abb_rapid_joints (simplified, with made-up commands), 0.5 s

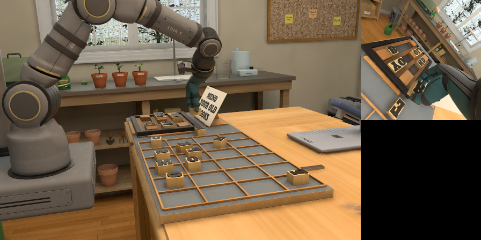R joints 8 29 22 88 26 63 -94, 483 161 95, 0 -6 -100, -6 100 -6, 29, tips 12 19 104, 18 61 105, 3 61 105. Torso joints 533. Base. Camera 224 -803 297, 21 95 -23, 97 -23 -4
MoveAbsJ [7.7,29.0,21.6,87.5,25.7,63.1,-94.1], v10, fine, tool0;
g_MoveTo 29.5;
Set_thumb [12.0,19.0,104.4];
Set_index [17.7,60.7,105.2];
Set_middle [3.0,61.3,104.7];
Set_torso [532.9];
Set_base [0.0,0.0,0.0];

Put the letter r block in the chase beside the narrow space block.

MoveAbsJ [-3.1,40.2,29.1,71.9,10.0,86.0,-116.6], v150, fine, tool0;
g_MoveTo 14.5;
Set_thumb [12.8,31.3,102.0];
Set_index [17.5,52.7,102.9];
Set_middle [3.1,57.2,103.7];
